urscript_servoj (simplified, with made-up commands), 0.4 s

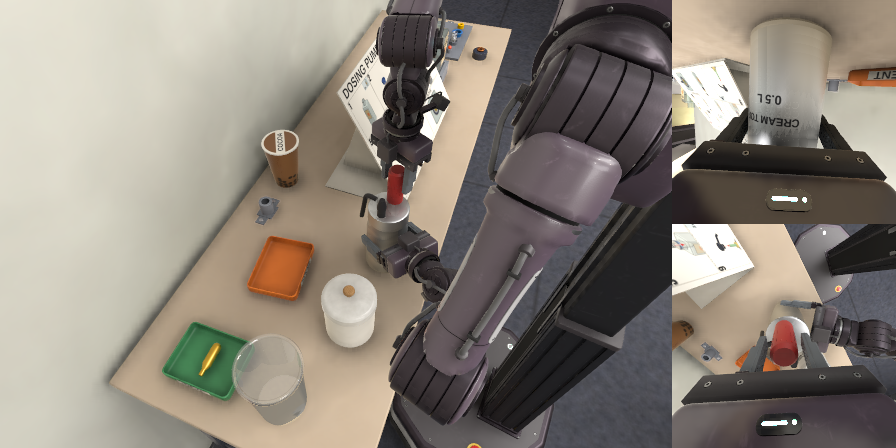R joints 93 7 -109 112 -71 -4 125, 317 25 250, 0 0 -100, -94 35 0, 48. L joints 8 37 -99 89 60 0 36, 325 43 96, 83 -50 -27, 52 86 0, 89. Torso joints 946. Base. Camera 105 589 853, 34 -53 -78, -87 -50 -4
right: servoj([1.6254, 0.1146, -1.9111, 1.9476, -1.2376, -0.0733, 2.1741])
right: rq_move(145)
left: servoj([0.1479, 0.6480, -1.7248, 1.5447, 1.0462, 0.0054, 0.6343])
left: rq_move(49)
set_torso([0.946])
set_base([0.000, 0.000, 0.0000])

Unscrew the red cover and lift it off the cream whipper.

right: servoj([1.5894, 0.1249, -1.8760, 1.9398, -1.2816, -0.0934, 2.7760])
right: rq_move(193)
left: servoj([0.1484, 0.6485, -1.7245, 1.5459, 1.0451, 0.0037, 0.6349])
left: rq_move(72)
